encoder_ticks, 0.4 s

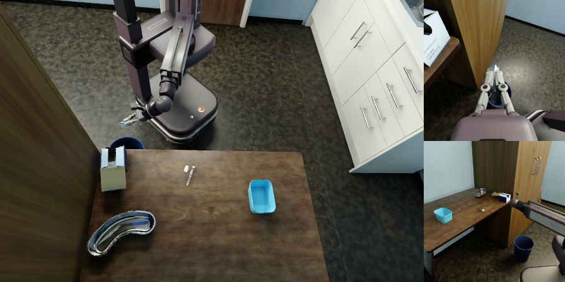R joints 54 6 5 -61 -70 -113, 250 -544 810, -46 -76 -45, -89 43 18, 2. Torso joints 399. Camera 857 -799 1818, -24 41 -88, 73 68 12
2660,6,5,1353,1251,767,2,399

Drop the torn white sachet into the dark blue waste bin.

2779,10,9,1466,1139,905,4,399
